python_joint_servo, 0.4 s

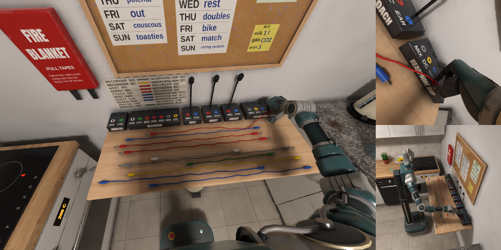R joints 22 55 -11 70 55 -39 -33, 613 -547 982, 25 -37 -89, 95 28 16, 2, tips 15 34 125, 16 58 126, 7 44 68, -10 41 60, -21 40 54. Torso joints 831. Base. Head -7 52. Camera 128 -15 1546, 62 -7 -78, -12 -99 0
arm.servo_j([0.386, 0.955, -0.198, 1.217, 0.967, -0.688, -0.584])
arm.gripper.move(0.002)
arm.move_thumb(0.015, 0.034, 0.125)
arm.move_index(0.016, 0.058, 0.126)
arm.move_middle(0.007, 0.044, 0.068)
arm.move_ring(-0.010, 0.041, 0.060)
arm.move_little(-0.021, 0.040, 0.054)
torso.move(0.831)
base.move(0.000, 0.000, 0.000)
head.move(-0.121, 0.900)

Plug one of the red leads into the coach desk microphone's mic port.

arm.servo_j([0.332, 0.923, -0.188, 1.274, 0.722, -0.630, -0.451])
arm.gripper.move(0.000)
arm.move_thumb(0.016, 0.040, 0.123)
arm.move_index(0.017, 0.054, 0.125)
arm.move_little(-0.021, 0.040, 0.055)
